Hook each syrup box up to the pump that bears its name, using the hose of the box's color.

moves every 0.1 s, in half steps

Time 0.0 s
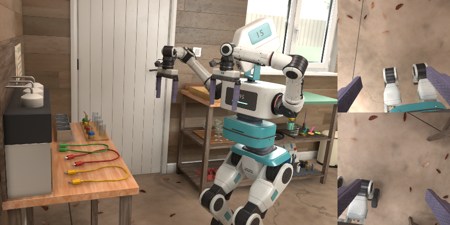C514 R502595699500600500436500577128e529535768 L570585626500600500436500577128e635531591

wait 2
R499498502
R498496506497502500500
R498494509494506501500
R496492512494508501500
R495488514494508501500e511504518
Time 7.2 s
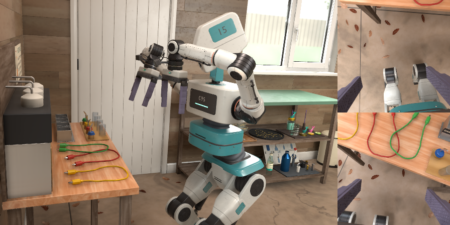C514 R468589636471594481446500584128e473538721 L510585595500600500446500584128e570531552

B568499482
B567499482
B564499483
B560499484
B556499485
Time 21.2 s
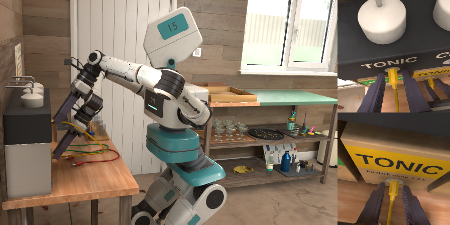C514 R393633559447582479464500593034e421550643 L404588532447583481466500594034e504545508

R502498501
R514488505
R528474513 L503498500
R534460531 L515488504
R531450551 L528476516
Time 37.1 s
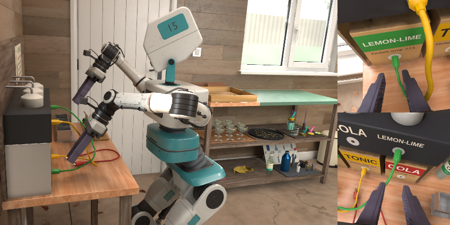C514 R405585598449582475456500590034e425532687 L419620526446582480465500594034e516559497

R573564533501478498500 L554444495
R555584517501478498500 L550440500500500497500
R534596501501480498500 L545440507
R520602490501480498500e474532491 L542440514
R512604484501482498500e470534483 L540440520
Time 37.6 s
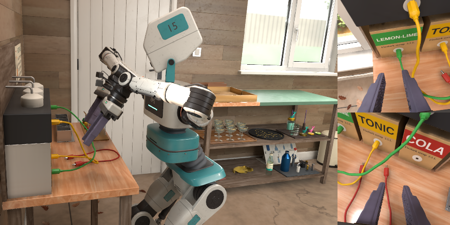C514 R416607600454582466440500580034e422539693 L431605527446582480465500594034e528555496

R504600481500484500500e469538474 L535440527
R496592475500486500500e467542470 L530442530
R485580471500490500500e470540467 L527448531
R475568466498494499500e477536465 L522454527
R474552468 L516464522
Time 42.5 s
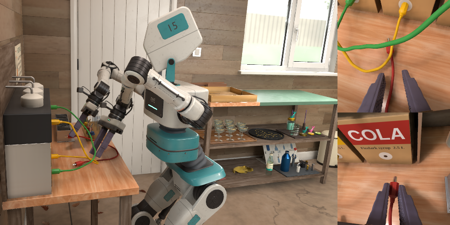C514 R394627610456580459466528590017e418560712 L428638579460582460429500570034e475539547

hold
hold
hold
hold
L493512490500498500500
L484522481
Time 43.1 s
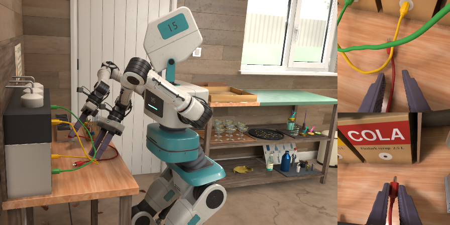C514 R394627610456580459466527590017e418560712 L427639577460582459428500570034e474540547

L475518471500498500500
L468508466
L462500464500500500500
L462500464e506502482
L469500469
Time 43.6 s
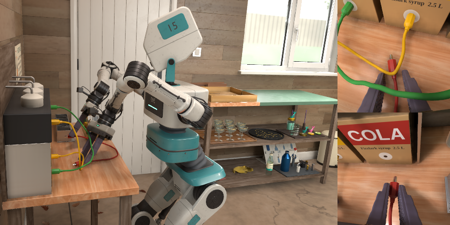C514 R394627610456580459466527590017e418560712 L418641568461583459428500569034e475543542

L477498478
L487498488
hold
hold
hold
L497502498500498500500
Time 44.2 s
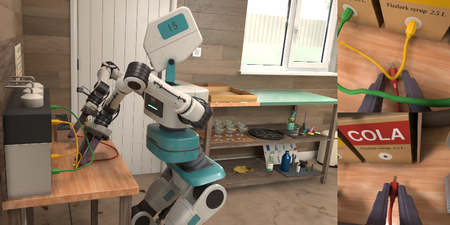C514 R394627610456580459466527590017e418560712 L416641566461582459428500569034e475543540

L494504495500496500466
L495502496
hold
hold
hold
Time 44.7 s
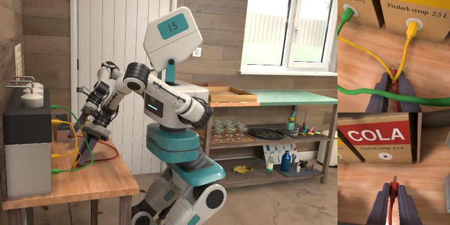C514 R394627610456580459466527590017e418560712 L415642565461582459427500568018e475544540

hold
hold
hold
L514498515
L532498534
L552496554
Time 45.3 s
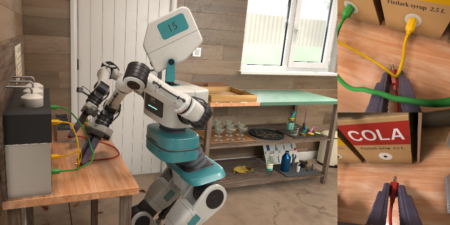C514 R394627610456580459466527590017e418560712 L417641567461582459427500568017e474543542

L563492565
R500502497502500501500 L562468557500504500500
R499504494505500504500 L555442539501510498500
R498504489509500504500 L541420519501514498500
R498506486512500504500 L527406501498518499500e561450463
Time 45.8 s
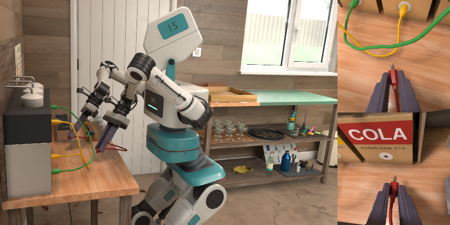C514 R394628609454580462465523591017e417558708 L433629581458582462432499573017e479534545

R497506480514500505500 L511398488498520499500e569456452
R497508478517500508500 L498400483501522498500e565470444
R495508476518500506500 L476408475501522498500e555486444
R495510476518500506500 L454416468500522500500
R488510476515500506500 L435430463497522500500
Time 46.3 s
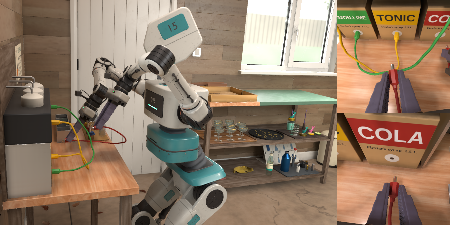C514 R393630603449583475465507593017e413553690 L430603576452583471448499586017e496528530

R481510476511500506500 L422442461499520502500
R477508480506500502500 L417450460499518502500
R479506484504500501500 L419456461499518502500
R486504489 L424466465499514502500
R489502494 L435480471499508502500
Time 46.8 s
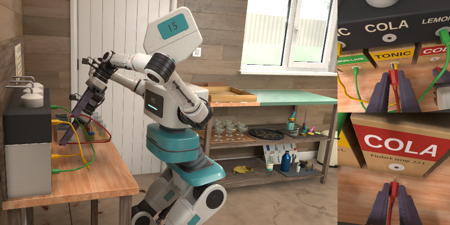C514 R388632598447583481465500594017e412553681 L408589565448583480463500593017e495534524

R492502497 L449492481499504502500e485508506
L464496488e490504507
L482498494e495502504
hold
hold
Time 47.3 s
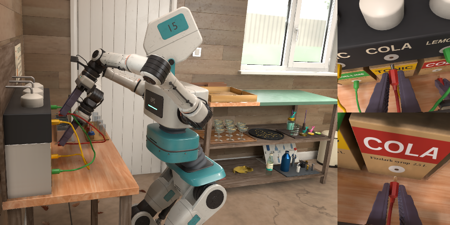C514 R387633597447583480465500594017e412553681 L400588562447582480465500594017e492535525

hold
R494500498 L494502498
R488500496 L488502496
R486500495 L486502495
R488500496 L488500496500502500500
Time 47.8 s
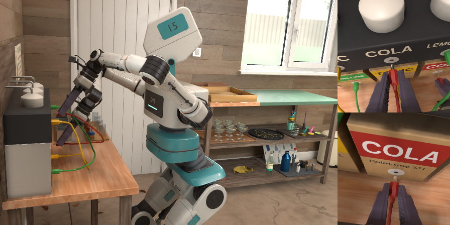C514 R385633597447583480465500594017e411554681 L398589561447582480465500594017e490536526

R491500496 L491500496
R492500497e502494497 L492500497
R492498497 L494500498
R491498498 L494500498
R490500497 L491500496
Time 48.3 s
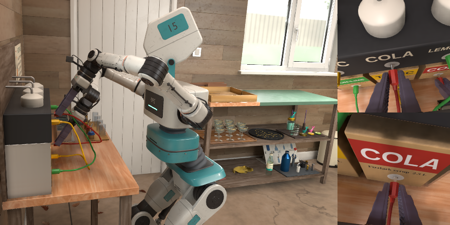C514 R382632596447583480464500593017e412553680 L396589560447582480466500594017e490537526

R488500496499500502500 L488500496
R484500495 L485500494499500502500
R476498492 L479500492
R473498489 L473500489499500504500
R470498490499502504500 L473500489
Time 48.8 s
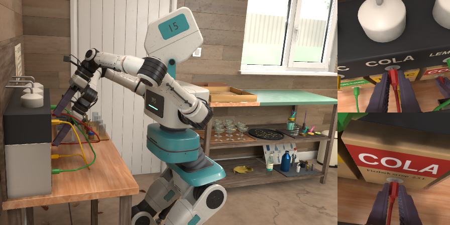C514 R381633595448583480464500593017e411554680 L394588560448583480466501594017e488538527

R462496487497502508500 L466500485498500509500
R460496487496500509500 L462500484
R460496487 L462500484
hold
hold
R469496491 L472500487
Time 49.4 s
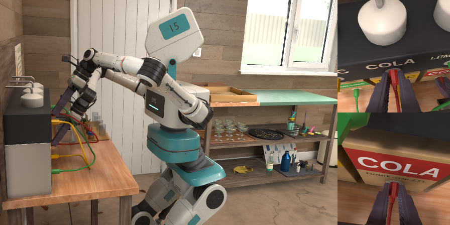C514 R379633595447583481464499593017e411555679 L393588559448583480466501594017e487538528

R482498494498500503500 L483500492501500506500
R496500499498500499500 L494500498500500503500
R502500501 L500500500502500501500
R503500502 L502500501
L502500501
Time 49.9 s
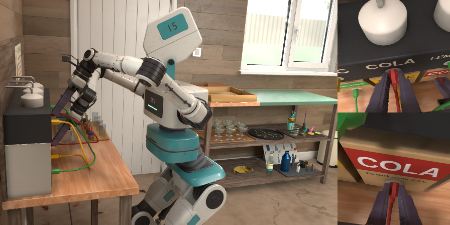C514 R379633595447583480464500593017e411554680 L393588559447583481465500594017e488538527

R504500501
L504500501500500500500
hold
hold
R502498501500500500500 L502498501500500500500
hold
hold
hold
R500500500 L502498501
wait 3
R500500500500500500517 L502498501500500500517
hold
hold
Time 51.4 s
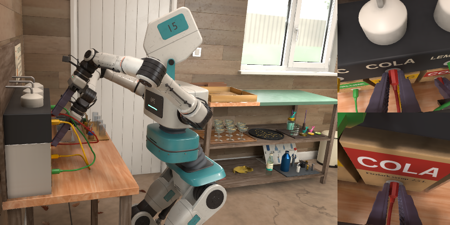C514 R379633595447582480464500593017e411554680 L393588559447583481465500594017e488538527

hold
L500500500
R500500500
hold
R509492504 L506496502
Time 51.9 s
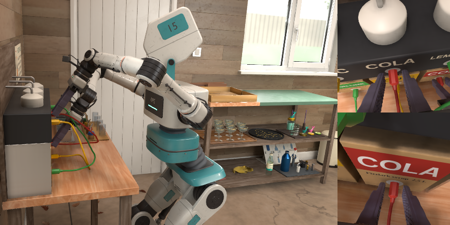C514 R379633595447582479464500593034e411554680 L393588559447583481465500594034e488538527

R526482509501500498500 L516490505
R542466517 L526482509
R554448521 L535474514
R555434527 L544472515
R551426529 L555474514
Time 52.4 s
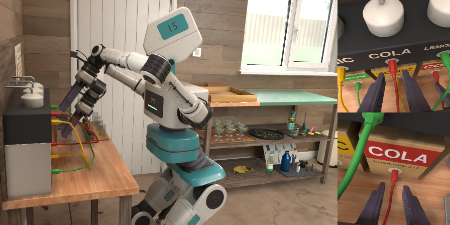C514 R390621600447582479464500593034e415548686 L401583562447582481465500594034e493535525

R547424528501502498500 L560480513
R547422528e529460527 L563488513
R545422529e533460530 L564494511
R544422528 L566496509
R545422527 L563494510
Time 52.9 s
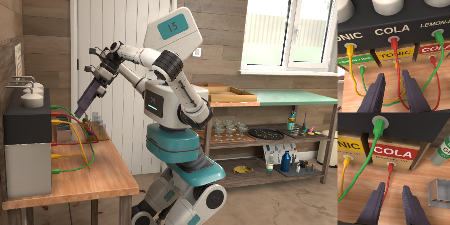C514 R403599607447583480464500593034e423538694 L419580565446582481465500594034e502531521

R544422528 L558494509e535486494
R542428527500500500500 L551496509
R538434523 L542498507
R527450518 L531498506
R519468512 L520498503
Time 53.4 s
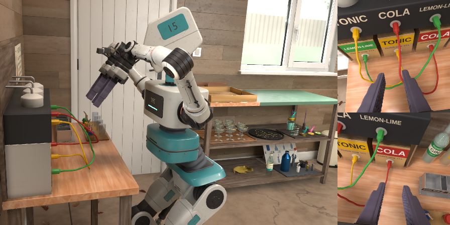C514 R414582614447582480464500593034e430532700 L431579567446582481465500594034e510529519

R511482506e513488502 L512500501
hold
R500498500
hold
hold
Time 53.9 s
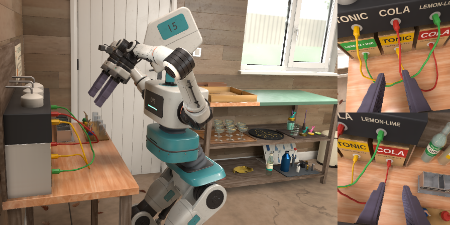C514 R416578615447583480464500593034e431531701 L433578568447582481465500594034e511528519

hold
hold
hold
hold
hold
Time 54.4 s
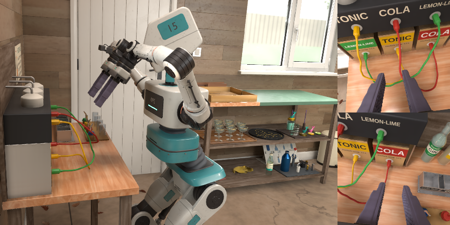C514 R416578615447583480465500593034e431531701 L433578568447583481465500594034e511528519

done
